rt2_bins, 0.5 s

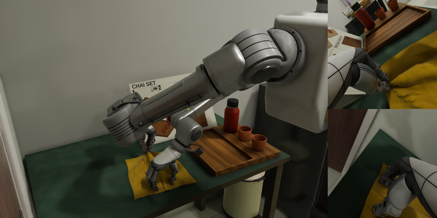R 398 290 18, 1 5 -100, 22 97 5, 50, tips 12 14 135, 25 80 136, 7 81 135, -11 81 131. L 605 226 50, 0 -2 -100, 7 100 -2, 0, tips 16 -39 136, 24 -53 135, 6 -52 136, -11 -52 131. Base. Camera -333 789 722, 75 -52 -40, -58 -82 -2

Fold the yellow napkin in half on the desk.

0 129 134 128 128 128 128 174 129 132 128 128 128 128 128 128 128 128 128 128 128 128 128 128 128 128 255 128 128 128 128 128 128 128 128 128 128 128 128 128 128 128
